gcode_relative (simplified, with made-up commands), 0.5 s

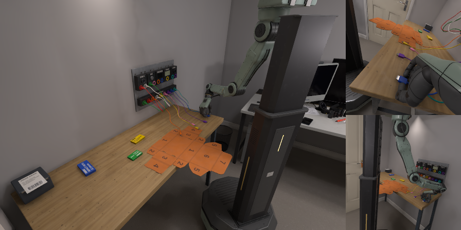R 452 99 -3, -22 -11 -97, -46 89 0, 12, tips 24 35 128, 24 78 130, 8 52 90, -13 49 80. Base. Camera -739 787 689, 85 -26 -45, -30 -96 0

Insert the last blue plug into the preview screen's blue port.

G91 G1 X2.3 Y1.1 Z-1.9 A0.0 B0.0 C0.0 S10.4
M100 (thumb) -1.1 2.6 -0.5
M100 (index) -0.1 -3.1 -0.3
